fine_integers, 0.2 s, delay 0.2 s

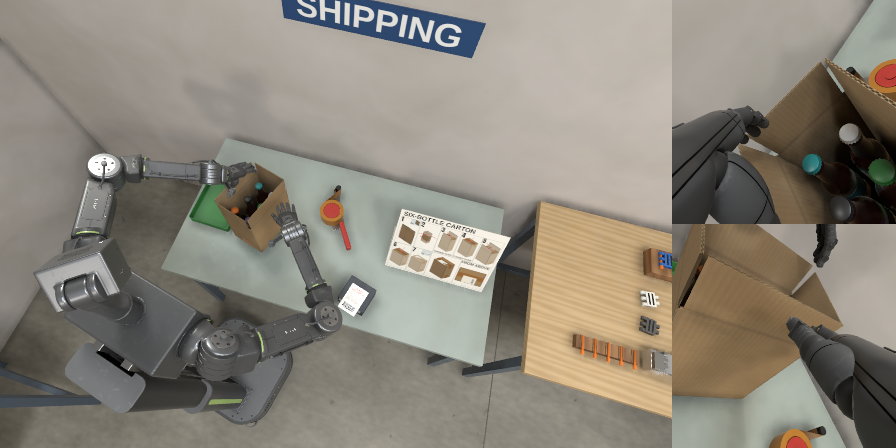R 536 -61 1048, 3 4 -100, 66 75 6, 25, tips 46 87 63, 22 120 81, 4 129 86, -15 122 82, -34 103 72. L 589 162 1091, -6 1 -100, -99 12 7, 81, tips 13 31 89, 17 -110 90, 4 -110 91, -11 -111 87, -26 -106 69. Base. Camera 125 -495 2370, 35 19 -91, 49 -87 0
53645,-6066,104810,11125,29183,817,2494,4640,8704,6255,2226,12026,8102,368,12890,8584,-1511,12153,8199,-3396,10328,7155,58884,16176,109081,20585,-23155,-774,8060,1265,3125,8923,1745,-11019,8962,367,-11028,9071,-1091,-11074,8737,-2628,-10586,6885,0,0,0

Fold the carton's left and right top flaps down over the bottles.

53851,-6226,104685,11133,29202,821,2492,4649,8699,6257,2223,11992,8179,387,12803,8651,-1519,12158,8163,-3397,10327,7156,65645,13189,111821,19421,-21830,-3351,8060,1270,3134,8920,1743,-11029,8956,370,-11026,9069,-1088,-11073,8735,-2626,-10619,6943,-18,-11,-1
